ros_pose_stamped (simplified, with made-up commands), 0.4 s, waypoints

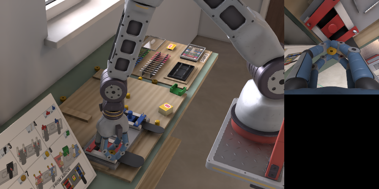R 648 200 70, 0 0 -100, -62 -79 0, 0, tips 19 -7 147, 18 4 145, -18 7 146, -18 -4 145. Camera 245 1003 899, 30 -77 -56, -91 -40 6
pose: {position: {x: 0.6476, y: 0.2001, z: 0.0698}, orientation: {x: -0.945, y: 0.327, z: 0.001, w: 0.001}}
gripper: {position: 0.0000}
thumb: {thumb_x: 0.0187, thumb_y: -0.0073, thumb_z: 0.1466}
index: {index_x: 0.0184, index_y: 0.0037, index_z: 0.1455}
middle: {middle_x: -0.0184, middle_y: 0.0071, middle_z: 0.1464}
ring: {ring_x: -0.0184, ring_y: -0.0038, ring_z: 0.1452}

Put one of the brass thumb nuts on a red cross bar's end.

pose: {position: {x: 0.6476, y: 0.2001, z: 0.0699}, orientation: {x: -0.908, y: 0.420, z: 0.000, w: 0.001}}
gripper: {position: 0.0115}
thumb: {thumb_x: 0.0187, thumb_y: -0.0133, thumb_z: 0.1466}
index: {index_x: 0.0184, index_y: 0.0137, index_z: 0.1465}
middle: {middle_x: -0.0184, middle_y: 0.0132, middle_z: 0.1464}
ring: {ring_x: -0.0184, ring_y: -0.0148, ring_z: 0.1470}
